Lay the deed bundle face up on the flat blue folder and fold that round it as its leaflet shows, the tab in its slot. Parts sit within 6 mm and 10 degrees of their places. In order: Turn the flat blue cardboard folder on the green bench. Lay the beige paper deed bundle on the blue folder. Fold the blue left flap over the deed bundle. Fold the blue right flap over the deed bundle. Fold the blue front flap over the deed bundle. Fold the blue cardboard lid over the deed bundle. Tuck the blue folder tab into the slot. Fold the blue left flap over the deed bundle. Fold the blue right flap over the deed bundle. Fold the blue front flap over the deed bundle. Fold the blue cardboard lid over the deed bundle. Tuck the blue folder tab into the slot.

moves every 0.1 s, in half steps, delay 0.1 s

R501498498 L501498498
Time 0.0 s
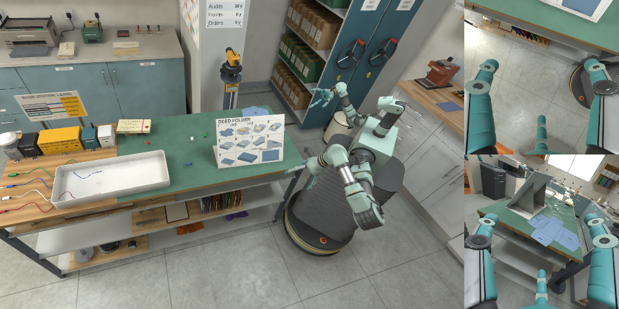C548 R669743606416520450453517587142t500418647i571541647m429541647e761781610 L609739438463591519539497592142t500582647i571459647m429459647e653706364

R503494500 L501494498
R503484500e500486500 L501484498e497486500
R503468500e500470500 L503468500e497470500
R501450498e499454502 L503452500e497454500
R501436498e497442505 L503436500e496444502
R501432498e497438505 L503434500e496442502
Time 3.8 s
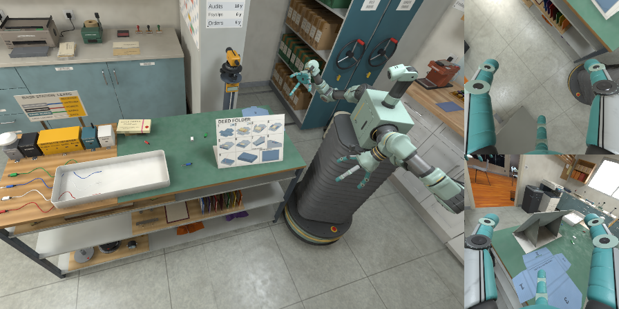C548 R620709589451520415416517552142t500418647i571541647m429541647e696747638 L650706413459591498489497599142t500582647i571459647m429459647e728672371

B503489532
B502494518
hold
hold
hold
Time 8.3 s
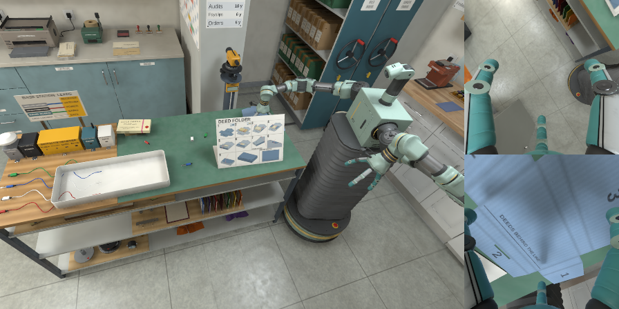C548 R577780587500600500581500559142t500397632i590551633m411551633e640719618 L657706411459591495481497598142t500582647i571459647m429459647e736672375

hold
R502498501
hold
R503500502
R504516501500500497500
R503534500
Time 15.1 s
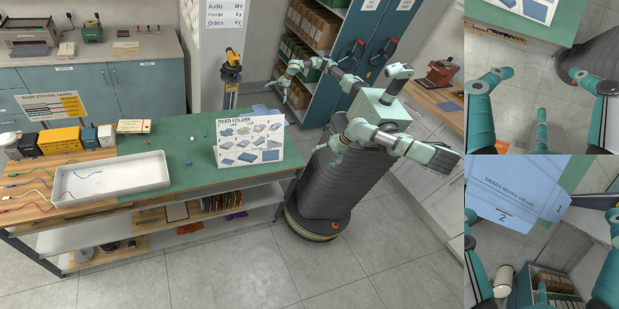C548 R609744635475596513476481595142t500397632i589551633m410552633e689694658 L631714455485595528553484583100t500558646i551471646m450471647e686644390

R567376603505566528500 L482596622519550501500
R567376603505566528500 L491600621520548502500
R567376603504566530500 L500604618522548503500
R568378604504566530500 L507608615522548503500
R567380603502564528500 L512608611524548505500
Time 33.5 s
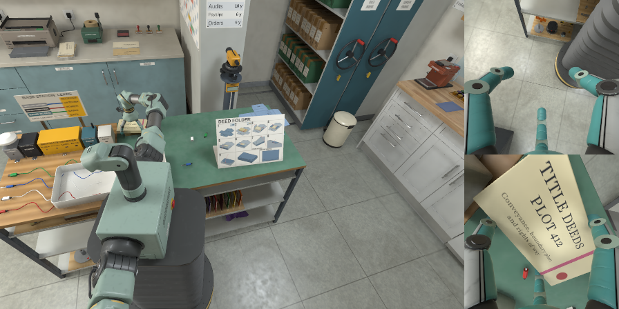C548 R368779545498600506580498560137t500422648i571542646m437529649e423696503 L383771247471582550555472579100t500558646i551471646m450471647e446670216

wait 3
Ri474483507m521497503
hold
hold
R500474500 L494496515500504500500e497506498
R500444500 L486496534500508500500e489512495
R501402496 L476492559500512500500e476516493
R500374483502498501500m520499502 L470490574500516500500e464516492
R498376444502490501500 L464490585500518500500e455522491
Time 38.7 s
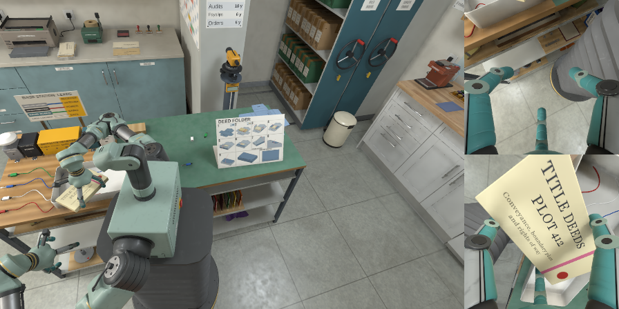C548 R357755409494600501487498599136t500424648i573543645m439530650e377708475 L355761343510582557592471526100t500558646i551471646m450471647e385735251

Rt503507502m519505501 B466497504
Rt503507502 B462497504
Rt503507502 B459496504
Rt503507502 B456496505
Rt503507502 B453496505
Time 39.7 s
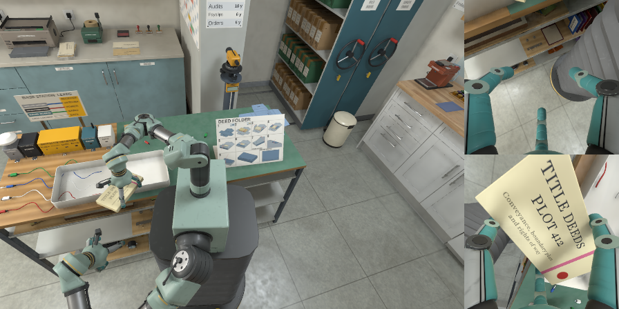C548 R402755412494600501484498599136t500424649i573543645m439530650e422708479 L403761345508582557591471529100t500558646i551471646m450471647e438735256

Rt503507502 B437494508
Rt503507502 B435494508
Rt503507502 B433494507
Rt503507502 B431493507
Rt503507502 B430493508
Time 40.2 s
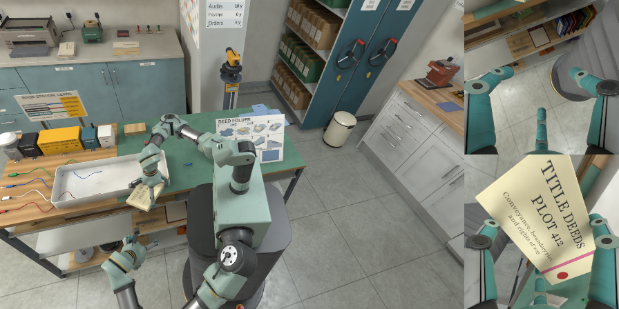C548 R435755415494600501481498598136t500424649i573543645m439530650e453708482 L437761348506582557590471531100t500558646i551471646m450471647e475735260

Rt503507502 B428493509
Rt503507502 B427493508
Rt503507502 B425493508
Rt503507502 B424493509
Rt503507502 B424493509
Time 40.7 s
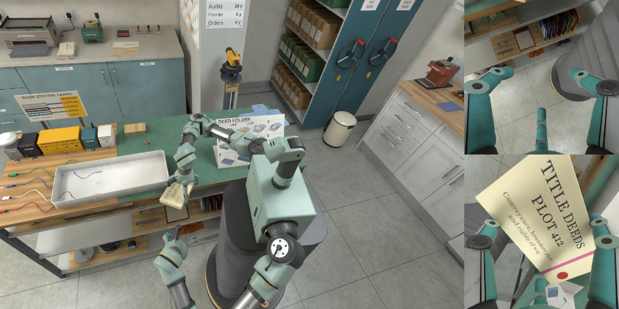C548 R472755419494600501478498598136t500424649i573543645m439530650e488708487 L476761353504582557589471534100t500558646i551471646m450471647e518735265

Rt503507502 B423493509
Rt503507502 B422493509
Rt503507501 B422492509
Rt503507501 B423492508
Rt503507502 B422493508
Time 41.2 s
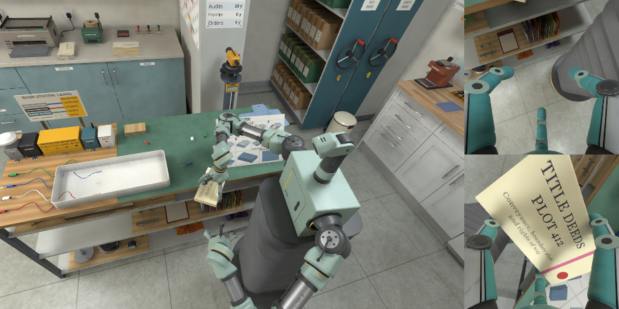C548 R511755425494600500475498597136t500424648i573543645m439530650e525708494 L518761359502582557588471537100t500558646i551471646m450471647e561735273

Rt503507502 B422493509
Rt503507502 B423493509
Rt503507502 B424493509
Rt503507502 B424493509
Rt503507502 B425492509
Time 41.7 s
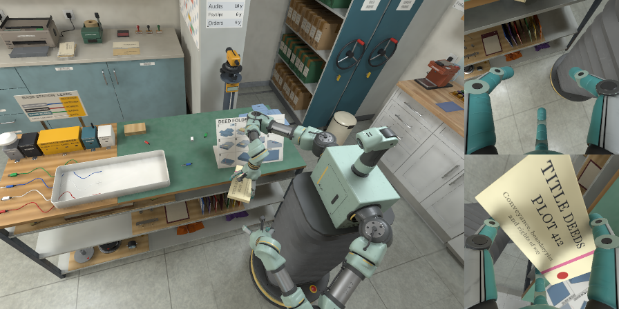C548 R550755432494600500472498596136t500424648i573543645m439530650e561708501 L559761366500582557587471540100t500558646i551471646m450471647e605735282

Rt503507502 B426493508
Rt503507502 B427493508
Rt503507502 B429493508
Rt503507502 B431493508
Rt503507502 B433494507
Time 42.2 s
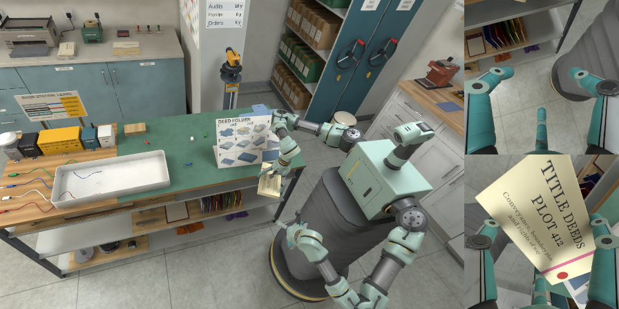C548 R586755440494600500469498595136t500424649i573543645m439530650e595708509 L597761375499582557586471543100t500558646i551471646m450471647e646735292

Rt503507502 B434494507
Rt503507502 B436494507
Rt503507502 B439494507
Rt503507502 B441495507
Rt503507502 B444495507
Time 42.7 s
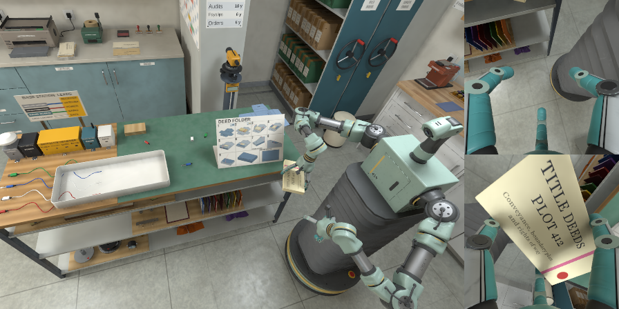C548 R618755448494600500466498594136t500424649i573543645m439530650e625708517 L631761383497582557585471545100t500558646i551471646m450471647e681735301

Rt503507502 B446495506
Rt503507502 B449495506
Rt503507501 B452496505
Rt503507501 B455496505
Rt503507502 B458496505
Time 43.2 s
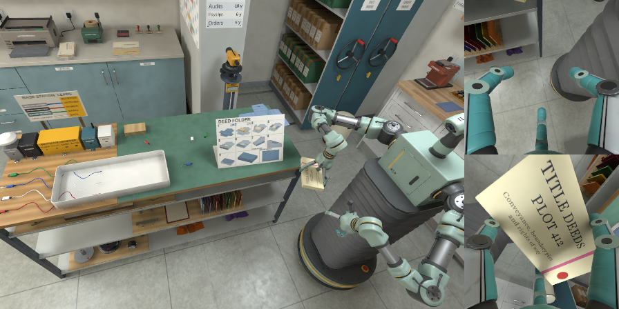C548 R643755455494600500464498593136t500424648i573543645m439530650e648708524 L657761390496582557584471547100t500558646i551471646m450471647e708735309

Rt503507502 B462496505
Rt503507502 B465497504
Rt503507502 B468497503
Rt503507502 B471498503
Rt503507502 B475498503
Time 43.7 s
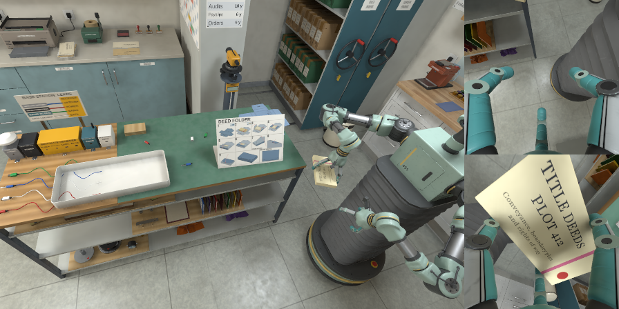C548 R661755460494600500463498593136t500424648i573543645m439530650e664708529 L676761396495582557583471548100t500558646i551471646m450471647e727735315

Rt503507502 B479498503
Rt503507502 B483498502
Rt503507502 B486499501
Rt503507502 B490499501
Rt503507502 B493499501
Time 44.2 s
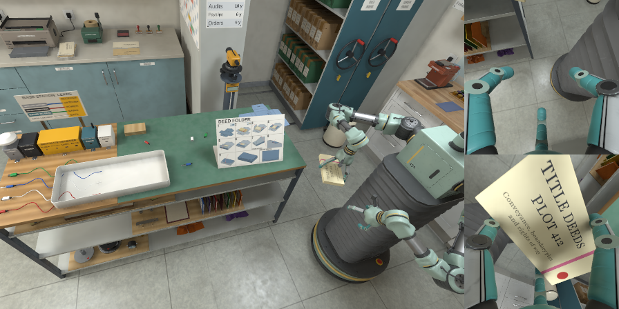C548 R670755463494600500462498593136t500424649i573543645m439530650e671708532 L685761399495582557583471549100t500558646i551471646m450471647e736735318

Rt503507502
Rt503507502
Rt503507502
Rt503507502
Rt503507502
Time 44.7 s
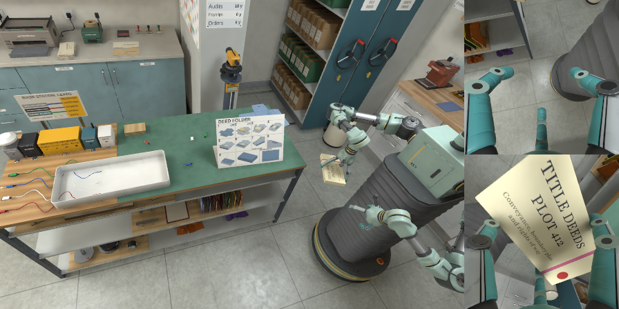C548 R671755463494600500462498593136t500424649i573543645m439530650e672708532 L686761399495582557582471549100t500558646i551471646m450471647e737735318

Rt503507502
Rt503507501
Rt503507501
Rt503507502
Rt503507502
Rt503507502
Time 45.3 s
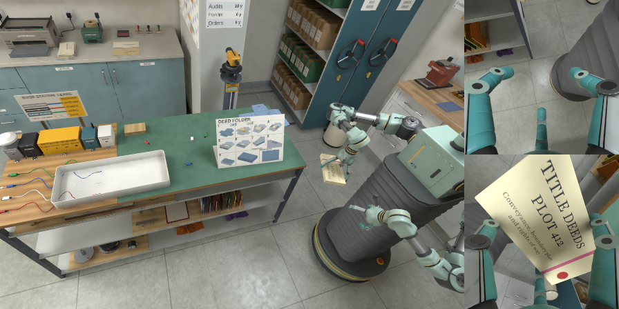C548 R671755464494600500462498593136t500424648i573543645m439530650e672708532 L686761399495582557582471549100t500558646i551471646m450471647e737735318

Rt503507502
Rt503507502
Rt503507502
Rt503507502
Rt503507502 B500498501
Rt503507502 B499493502
Rt503507502 B497487504
Rt503507502 B496481506
Rt503507502 B496476508
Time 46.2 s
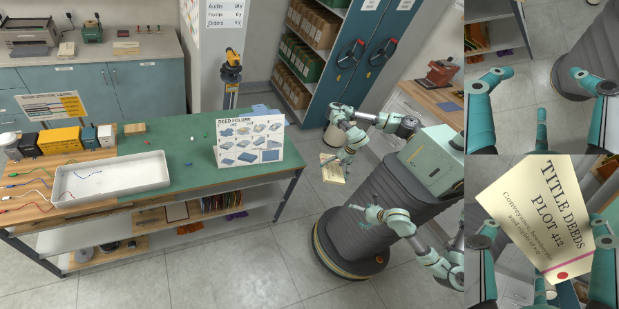C548 R670755467494600500461498592136t500424649i573543645m439530650e670708536 L686761402494582557582471550100t500558646i551471646m450471647e738735323

Rt503507502 B495471510
Rt503507502 B494465512
Rt503507502 B493460513
Rt503507502 B492456515
Rt503507502 B492452516
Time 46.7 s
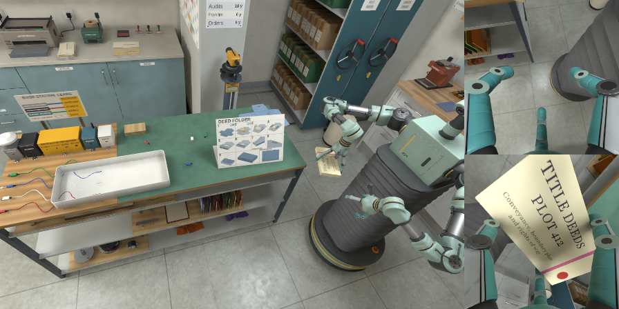C548 R666755481494600499457498590136t500424649i573543645m439530650e664708550 L686761418491582557580471553100t500558646i551471646m450471647e741735340

Rt503507501 B491447517
Rt503507501 B491444519
Rt503507502 B490440520
Rt503507502 B489437521
Rt503507502 B489434522
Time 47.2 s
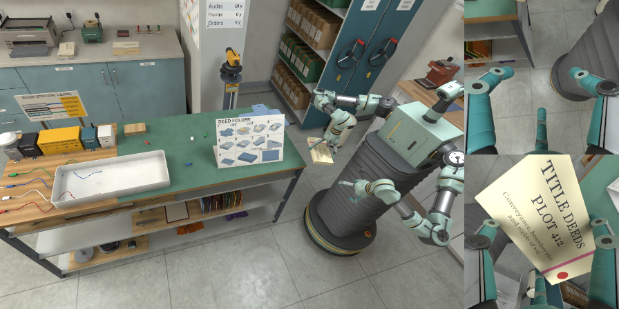C548 R659755504494600499451498587136t500424648i573543645m439530650e652708572 L683761442487582556576471559100t500558646i551471646m450471647e744735369

Rt503507502 B489432523
Rt503507502 B489430523
Rt503507502 B488429524
Rt503507502 B488428524
Rt503507502 B488427524
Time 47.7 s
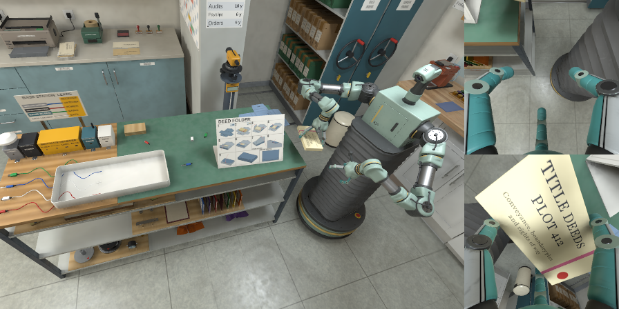C548 R649755531494600498443498582136t500424648i573543645m439530650e635708598 L678761471483582555570471565100t500558646i551471646m450471647e744735403

Rt503507502 B488426524
Rt503507502 B488427524
Rt503507502 B488428524
Rt503507502 B488429524
Rt503507502 B489431523
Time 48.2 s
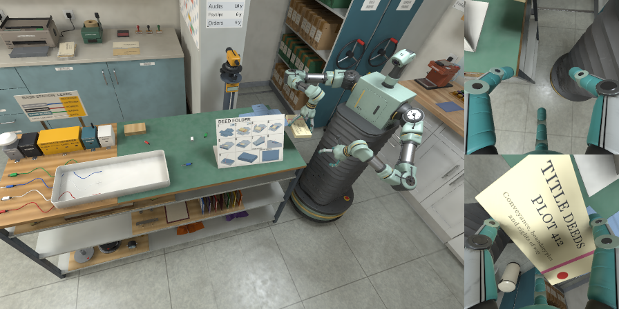C548 R635755558495600498436498577136t500424649i573543645m439530650e616708624 L669761501478582553564471571100t500558646i551471646m450471647e742735439

Rt503507502 B489433522
Rt503507502 B489435522
Rt503507502 B490438521
Rt503507502 B491442519
Rt503507501 B491445518
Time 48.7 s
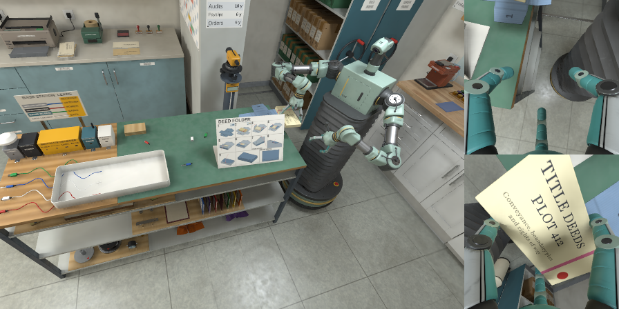C548 R621755581495600497430498572136t500424649i573543645m439530650e597708644 L660761527474582551558471576100t500558646i551471646m450471647e737735470

Rt503507501 B491449517
Rt503507502 B492454516
Rt503507502 B493458514
Rt503507502 B493463512
Rt503507502 B494468511
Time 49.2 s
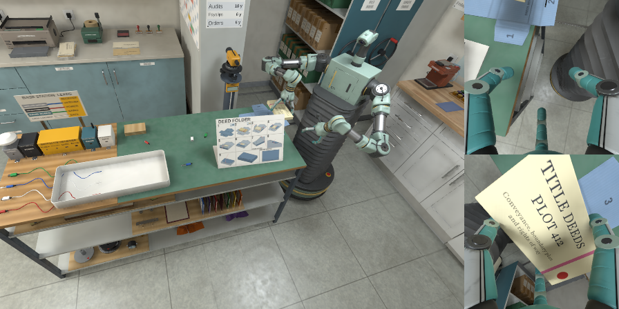C548 R610755596495600497426498568136t500424648i573543645m439530650e582708658 L652761544471582549554471579100t500558646i551471646m450471647e732735492

Rt503507502 B495473509
Rt503507502 B496478507
Rt503507502 B497484505
Rt503507502 B499490504
Rt503507502 B499495502
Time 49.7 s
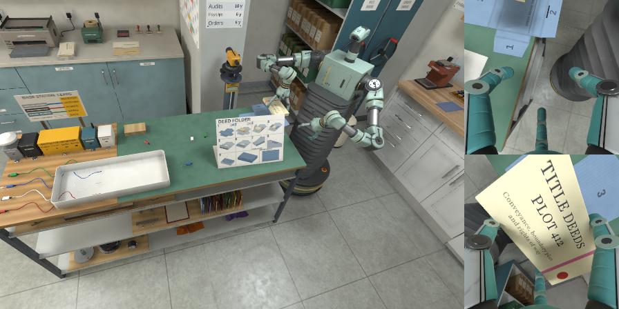C548 R605755602495600497425498566136t500424648i573543645m439530650e576708664 L648761552470582549552471581100t500558646i551471646m450471647e730735502

Rt503507502
Rt503507502
Rt503507502
Rt503507502
Rt503507502
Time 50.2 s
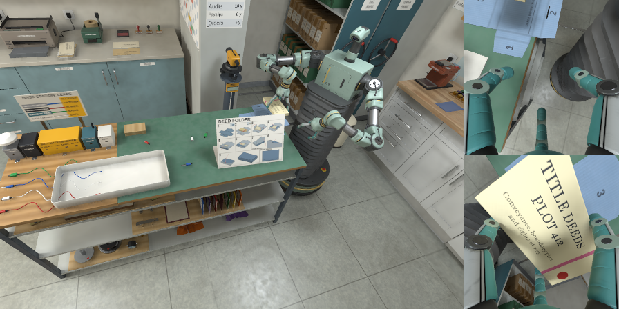C548 R605755602495600497425498566136t500424649i573543645m439530650e576708664 L648761551470582549552471581100t500558646i551471646m450471647e730735502

Rt503507502
Rt503507502
Rt503507501
Rt503507501
Rt503507502
Rt503507502
Rt503507502
Rt503507502
R502496501t503507502 L502498501
R498510503t503507502 L483500507
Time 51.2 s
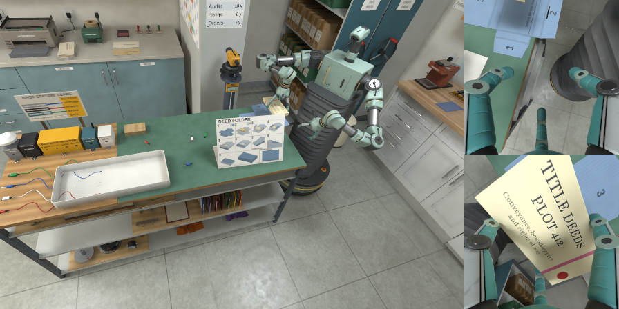C548 R605755602495600497425498566136t500424648i573543645m439530650e576708664 L648761551470582549552471581100t500558646i551471646m450471647e730735502

R494528505t503507502 L458502512
R486554510500500500500t503507502 L421504522
R479574512t503507502 L390506530
R474590516500500497500t503507502 L369508537500502500500
R471598516t503507502 L360510539
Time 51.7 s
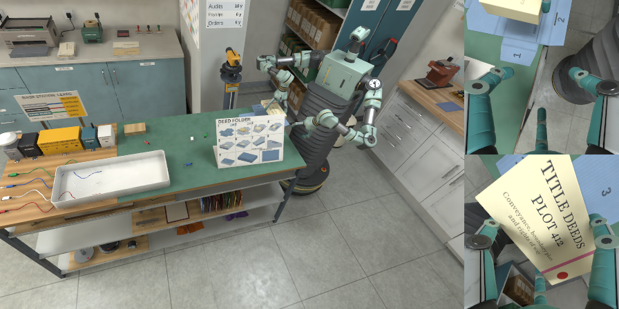C548 R602765604496600497425498566136t500424649i573543645m439530650e577713669 L633763555470582549552471580100t500558646i551471646m450471647e715735506

R475594514t503507502 L366508538e369494554
R479588512t503507502 L375508534
R486574510t503507502 L396506529
R493558507t503507502 L418504523499500502500
R498536503t503507501 L448500515
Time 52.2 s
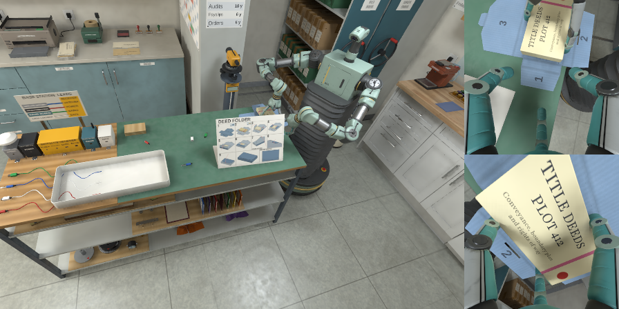C548 R598783606497600497425499566136t500424649i573543645m439530650e580722674 L609765562471582549553471580100t500558646i551471646m450471647e693733515

Rt503507501 L474500509
R503504500t503507502
Rt503507502 L499498502
Rt503507502
Rt503507502
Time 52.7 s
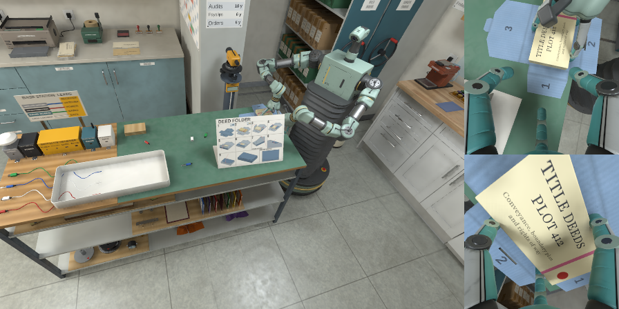C548 R598785606496600497425499566136t500424648i573543645m439530650e580723675 L606765563470582549553471580100t500558646i551471646m450471647e690732517

R502498501498500499500t500512503i473483508m518494503
Rt500506501i480487506m511498501
Rt500493496i495496501m494508497
R504498501t500481491i507503495m480516490
Rt500479490i510505493m477518488
Rt500482490i511506492m479517486
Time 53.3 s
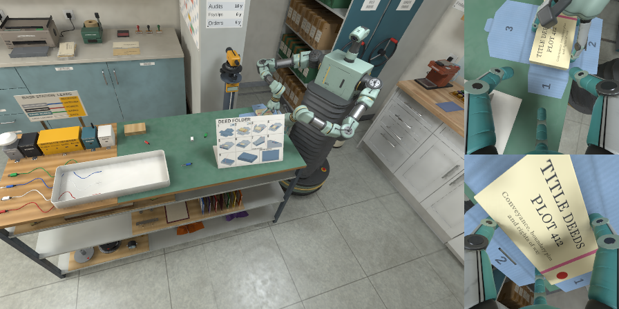C548 R598786606497600497424500566142t500413643i575543643m429538646e580723675 L606765563470582549553471580100t500558646i551471646m450471647e690732517

Rt500493496i507504496m491507494
Rt500499499i502501498m498502498
Rt500503501m502499501
Rt500503501
R503496500
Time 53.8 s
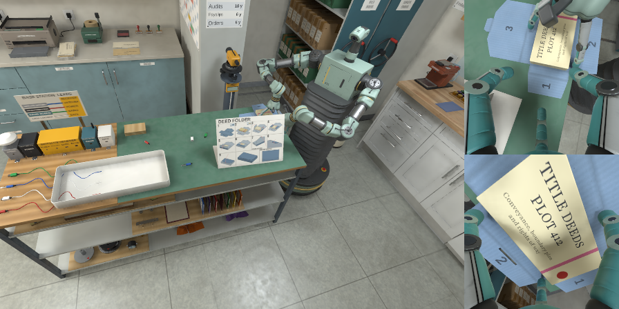C548 R598786606497600496425500566142t500404638i583548638m417547638e580723675 L606765563470582549553471580100t500558646i551471646m450471647e690732517

R499476504497498500500
R496450512493496500500
R483426537478488499500
R468416566460480498500
R458424588445474498500 L502502504
R455436598441472497500 L503508507
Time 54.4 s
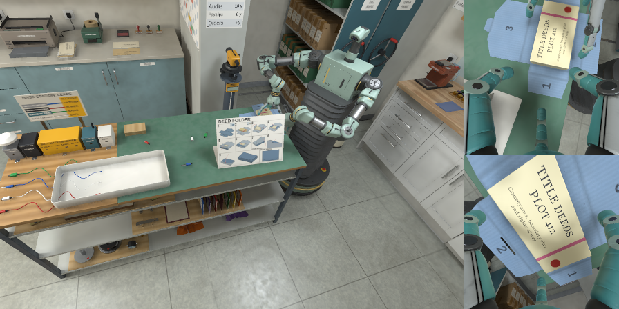C548 R595776612498599484420509560142t500405638i583548638m418547638e583715695 L606765563470582549553471580100t500558646i551471646m450471647e690732517

R456450594441474497500 L500514510
R460462582445476498500 L500520510
R461472573447478499500 L499524509
R463480567451480500500 L499526509
R462490564456482501500 L499526509
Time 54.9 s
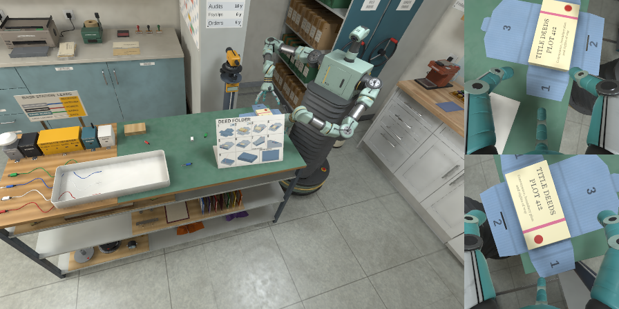C548 R588768628507586449412529537142t500405638i583548638m418547638e599695725 L605769565470582549553471580100t500558646i551471646m450471647e690735519

R465496561458484500500 L498524510
R466502555462486502500 L499522512
R471514545467490501500 L500518510
R479520534474492502500 L501516508
R489518519 L501510506
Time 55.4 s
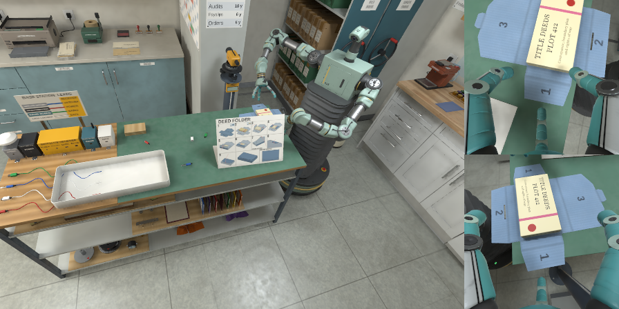C548 R581768638513570430409537520142t500405638i583548638m418547638e605689730 L604773567470582549553471580100t500558646i551471646m450471647e689737521

hold
R500502503
hold
hold
R503496500
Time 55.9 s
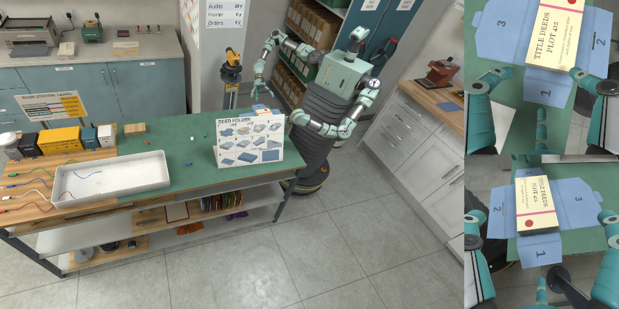C548 R580770640514567427409537517142t500405638i583548638m418547638e605690730 L604775567470582549553471580100t500558646i551471646m450471647e689737521

hold
hold
L503496500
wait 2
Ri492495507m508495507
Ri480488509m519489509 L503496500
Ri479488509m518490508
Ri478488508m512494504
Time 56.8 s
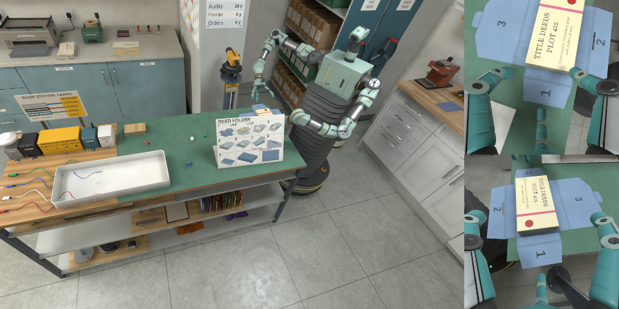C548 R580770640514567427409537516142t500405638i568539646m432539646e605690730 L604775567470582549553471580100t500558646i551471646m450471647e689737521

Ri480489504m507496501
Ri483490502
hold
Ri491495498
Ri493496498
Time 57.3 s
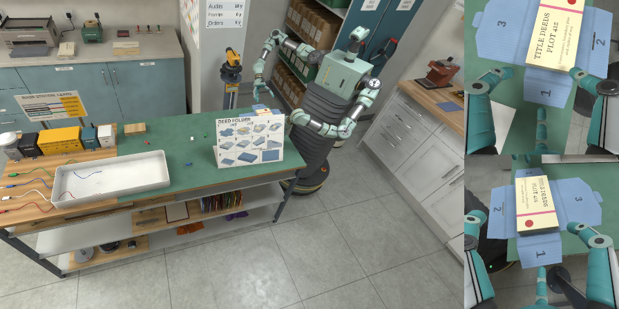C548 R580770640514567427409537516130t500405638i546526649m438536647e605690730 L604774567470582549553471580100t500558646i551471646m450471647e689737521

Ri493496498
hold
hold
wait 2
R502508497499498502500 L503508502
R502520494 L503520507500498500500
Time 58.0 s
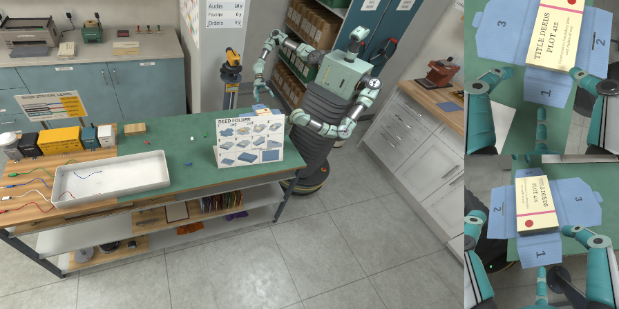C548 R580770640514567427409537516125t500405638i539523647m438535647e604690730 L604774567470582549553471580100t500558646i551471646m450471647e689737521

R501526491 L501526508
R503524492 L501524508
R505514489 L499514512e496514517
R508506486 L500506514
R509498484 L500500514
